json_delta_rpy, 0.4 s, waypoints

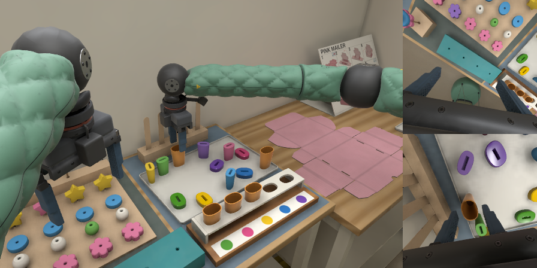R 989 -277 87, -1 0 -100, -91 42 1, 48. L 858 125 273, 0 0 -100, 0 -100 0, 110. Camera 519 323 601, 45 -71 -54, -85 -53 -1

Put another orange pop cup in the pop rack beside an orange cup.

{"right": {"position": {"x": 0.8, "y": -0.3, "z": -13.5}, "rotation": {"roll": 0.0, "pitch": 0.0, "yaw": 0.3}}, "left": {"position": {"x": -0.2, "y": -0.2, "z": 0.2}, "rotation": {"roll": 0.0, "pitch": -0.1, "yaw": 0.0}}}
